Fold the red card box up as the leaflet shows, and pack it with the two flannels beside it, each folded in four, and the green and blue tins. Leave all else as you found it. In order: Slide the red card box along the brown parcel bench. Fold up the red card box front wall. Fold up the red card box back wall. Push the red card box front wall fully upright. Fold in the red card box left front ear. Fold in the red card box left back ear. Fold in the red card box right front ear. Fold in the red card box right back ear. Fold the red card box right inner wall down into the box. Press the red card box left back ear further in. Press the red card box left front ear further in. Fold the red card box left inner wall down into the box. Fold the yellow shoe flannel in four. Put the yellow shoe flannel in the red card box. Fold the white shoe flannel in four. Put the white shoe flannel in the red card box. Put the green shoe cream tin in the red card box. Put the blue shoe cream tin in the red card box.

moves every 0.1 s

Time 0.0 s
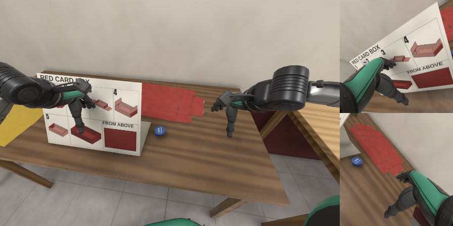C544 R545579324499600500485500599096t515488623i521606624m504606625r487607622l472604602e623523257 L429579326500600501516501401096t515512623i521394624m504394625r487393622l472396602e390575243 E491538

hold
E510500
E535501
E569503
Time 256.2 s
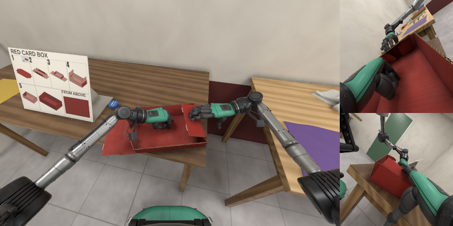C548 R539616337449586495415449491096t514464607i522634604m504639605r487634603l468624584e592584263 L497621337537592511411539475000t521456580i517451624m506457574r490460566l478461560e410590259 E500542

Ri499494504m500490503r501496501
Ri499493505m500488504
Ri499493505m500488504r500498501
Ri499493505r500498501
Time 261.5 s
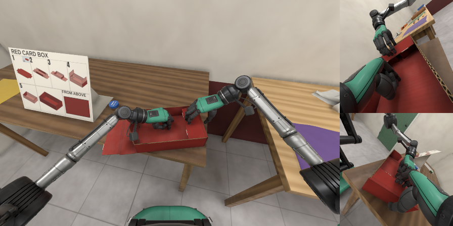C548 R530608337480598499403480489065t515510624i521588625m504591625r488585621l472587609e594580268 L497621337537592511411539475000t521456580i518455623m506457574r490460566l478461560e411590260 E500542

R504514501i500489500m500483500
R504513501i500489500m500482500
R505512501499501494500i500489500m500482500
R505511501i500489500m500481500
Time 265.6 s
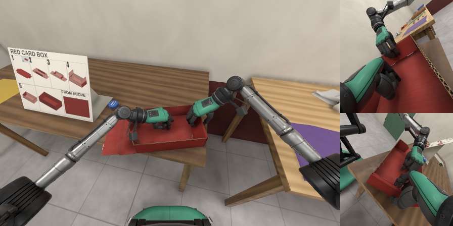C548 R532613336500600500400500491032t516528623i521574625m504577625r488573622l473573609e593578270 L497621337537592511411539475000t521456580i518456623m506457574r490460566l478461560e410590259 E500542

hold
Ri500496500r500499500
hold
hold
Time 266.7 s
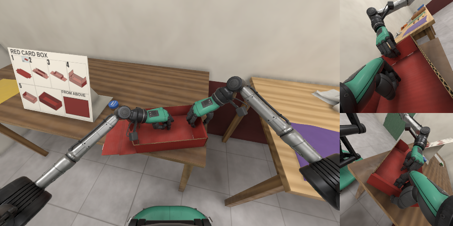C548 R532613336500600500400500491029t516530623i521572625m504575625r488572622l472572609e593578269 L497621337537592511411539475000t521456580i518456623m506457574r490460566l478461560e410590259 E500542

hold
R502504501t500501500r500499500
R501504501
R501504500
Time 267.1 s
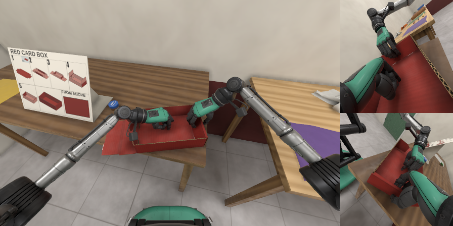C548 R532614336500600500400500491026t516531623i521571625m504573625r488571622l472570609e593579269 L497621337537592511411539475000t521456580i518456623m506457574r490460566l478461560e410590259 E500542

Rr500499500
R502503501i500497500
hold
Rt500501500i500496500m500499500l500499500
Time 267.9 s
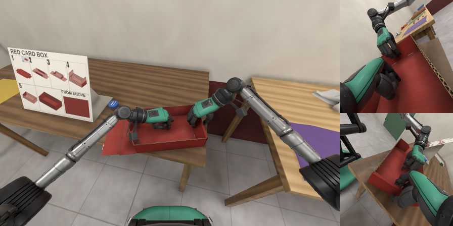C548 R532614336500600500400500491022t516533623i521569625m504571625r488570622l472569609e593579269 L497621337537592511411539475000t521456580i518456623m506457574r490460566l478461560e410590259 E500542

Rt500505499i500494499m500498500r500499500l500499500
Rt500504499i500494499m500498500r500499500l500499500
Rt500505499i500493499m500498500r500498500
Rt500506498i499492498m500497499l500499500
Rt500507498i499491498
Rt501509497m500497499r500498499l500499500
Rt501510497i500490498
Rt501511497m500496500
Rt501512496i500489497m500496499
Rt501513495i500488497m500495499l500499500
Rt502514495i499487497
Rt502515494m500495498
Rt502516493i499486496m500494498r500498500
Rt502517493i500485496
Rt502518493
Rt502519492i500484495r500497499
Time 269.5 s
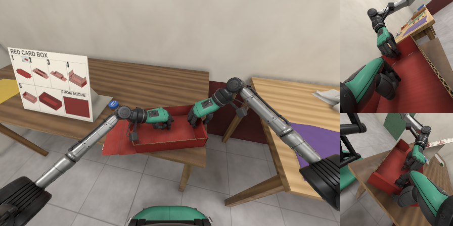C548 R532614336500600500400500491017t516536622i521568625m504569625r488568621l472566609e593579269 L497621337537592511411539475000t521456580i518456623m506457574r490460566l478461560e410590259 E500542

Rt502520491m500493498
Rt502522491i499483495l501499500
hold
Rt503524490i499482495m501492498
Rt503525488i499481494l500499500
hold
Rt503527487i500479493m500491497r500497499
hold
Rt504529486i499478493m500490497r500496499
hold
Rt504530484i499478492m500490496
hold
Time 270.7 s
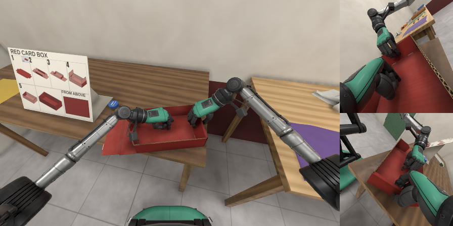C548 R532614336500600500400500491016t516537623i521567625m504568625r487568621l473564609e593579269 L497621337537592511411539475000t521456580i518456623m506457574r490460566l478461560e410590259 E500542

hold
R501502501499500500500
R502502501499500501500
R502502501499500502500
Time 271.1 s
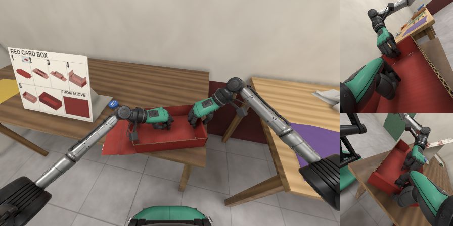C548 R532614336498600500400498490016t516537622i522567625m504568625r487567621l473564609e593579269 L497621337537592511411539475000t521456580i518456623m506457574r490460566l478461560e410590259 E500542

R502501500500500503500
R502501500500500504500
R502501501499501504500t503529485i498478492l500498500
R501500501499501504500
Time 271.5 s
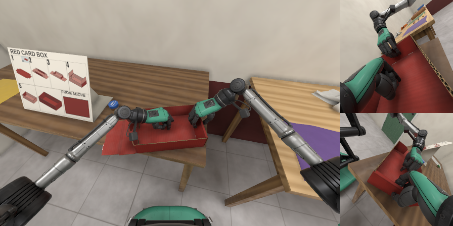C548 R532614336493600499401493490014t516538622i521566625m504567624r487567621l472565609e594579268 L497621337537592511411539475000t521456580i518456623m506457574r490460566l478461560e410590259 E500542

R501500500499500505500
R501500501499500505500
R501500501499500504500
R500499501500500504500t504528486i500479492m501491497r501497500l501496499
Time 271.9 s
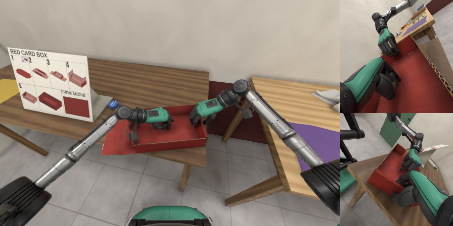C548 R533615336486599498402486490010t515540621i520564625m504566624r487566621l472564610e594580267 L497621337537592511411539475000t521456580i518456623m506457574r490460566l478461560e410590259 E500542

R500499501500501504500
R500498501499501504500 Li502511495
R500498501499500503500i499481493m500493498r500496499l500496499
hold
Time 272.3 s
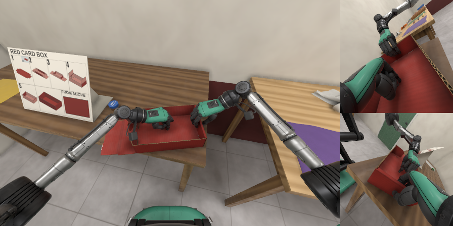C548 R533615336481598498402481490004t516543621i521561624m505562623r488564621l473564609e594581266 L497621337537592511411538475000t520456580i518459622m506457574r490460566l478461560e410589259 E500542

R500498501500501501500 Li501506497
R500498501 Li501505497
Rt503526486i500481492m500493497l501495499 Li501505497
hold
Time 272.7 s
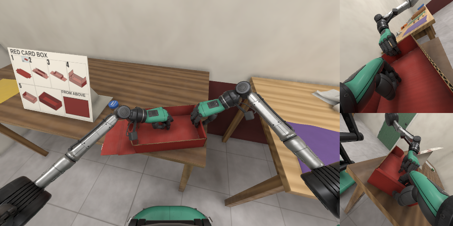C548 R533615336480598498402480490004t516543621i521561625m504562624r488563621l472564609e594581266 L497621337537592511411538475000t521456580i519458622m506457574r490460566l478461560e410589259 E500542

hold
hold
R500498501500501499500 Li499508497
R500499501500501497500 Li499506497
R500499501501500496500 Li499507497
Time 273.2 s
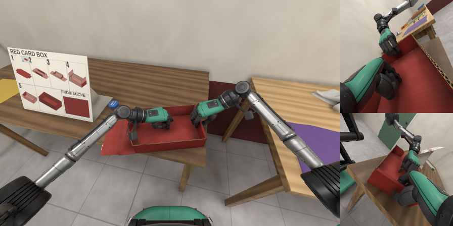C548 R533615336482598498402482490004t516543621i521560625m504562624r488563621l473563609e594581266 L497621337537592511411538475000t521456580i520459622m506457574r490460566l478461560e410589259 E500542

R500500501501500496500 Li499504498
R499500501500501495500
R499501501500501495500 Li499501499
R499502501500501495500e502495503 Li499500499
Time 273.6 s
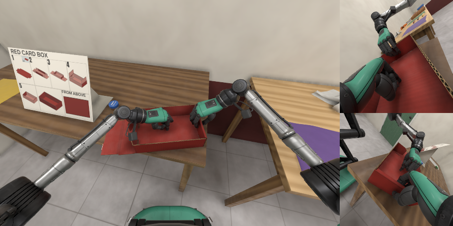C548 R533615336490599499401489490004t516542621i521560625m504561623r488562621l473562609e594580267 L497621336537592511411538475000t520457581i518459622m506457574r490460566l478461560e410589259 E500542

R499502501501500495500
R499503501501500494500 Li498499500
R499503501500501495500
R500504501500501496500
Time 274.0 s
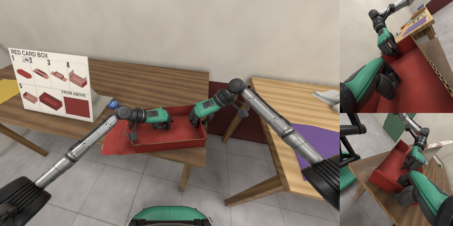C548 R532615337497600500401497490004t516542621i521560624m504561623r488562620l473561609e594578269 L497621337537592511411538475000t521456580i518458622m506457574r490460566l478461560e410590260 E500542

R500504501500500496500t503527486m500495499 Li499501500
hold
Li499501499
hold
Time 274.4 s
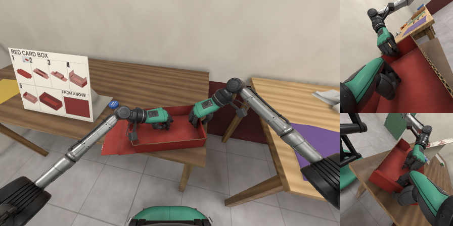C548 R532615337500600501401500490004t516542622i521560624m504561624r488562620l473561609e594578270 L497621337537592511411538475000t521456580i518459622m506457574r490460566l478461560e410589260 E500542

Li499500500
hold
hold
R500505501499501499500
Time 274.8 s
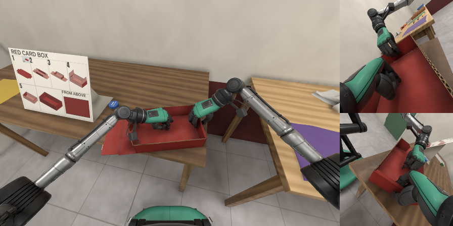C548 R532615337500600501401500490004t516542622i521560624m504561624r488562620l473561609e594578270 L497621337537592511411538475000t521456580i518459622m506457574r490460566l478461560e410589260 E500542

R500506501499501498500
R500507501500500497500
R500507501500500497500 Li498499500
R500508501500500496500
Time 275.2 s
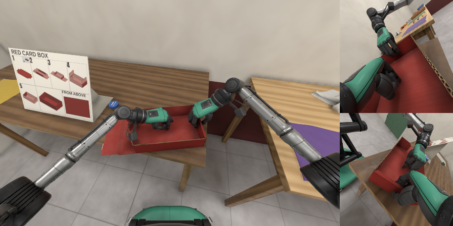C548 R532615337503600501401503490004t516542622i521560624m504561624r488562620l473561609e594578270 L497621337537592511411538475000t521456580i518459622m506457574r490460566l478461560e410590260 E500542

R500509501499500496500 Li498498500
R500510501499500496500
R500511501500500496500
R500512501500500496500t504529484i499482493m500493497r500498500l500500501
